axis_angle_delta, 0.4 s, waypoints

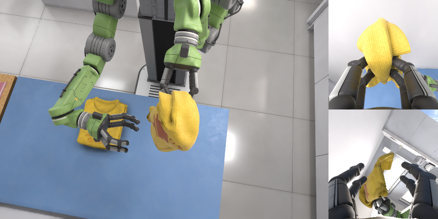R 543 -24 1174, 14 99 0, -85 12 -52, 84, tips 18 -50 146, 18 50 147, -18 50 147, -18 -50 147. L 485 116 1401, 94 0 -35, -1 -100 0, 4, tips 18 6 147, 18 -14 148, -18 -10 147, -18 10 147. Base. Camera 689 124 2000, -30 -6 -95, -17 99 -1

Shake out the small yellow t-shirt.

right position: 1.2 1.6 1.4; rotation: 0.64 -0.70 0.33 8.3; gripper: 8.4; thumb: 0.0 0.0 0.1; index: 0.0 0.0 0.0; middle: 0.0 0.0 0.0; ring: 0.0 0.0 0.0
left position: 0.0 0.0 0.0; rotation: -0.91 -0.36 -0.18 0.1; gripper: 0.0; thumb: 0.0 -2.7 -1.6; index: 0.0 3.7 -2.2; middle: 0.0 3.5 -2.2; ring: 0.0 -3.5 -2.2
base: 0.0 0.0 0.0
